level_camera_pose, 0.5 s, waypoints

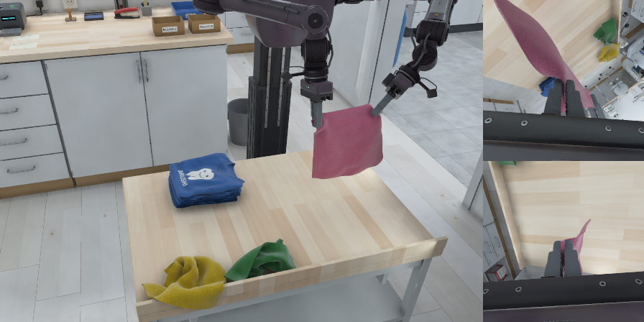R 226 631 1121, 9 97 -24, -30 26 92, 3. L 410 627 1182, -63 72 -30, -22 -53 -81, 6. Base. Camera 1713, 1 56 83, 100 -2 0
R556658530509597476470526592003 L602657546437572470478447419006 B500500500

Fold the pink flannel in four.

R557655531507597475473526593000 L605654545436570468476442422007
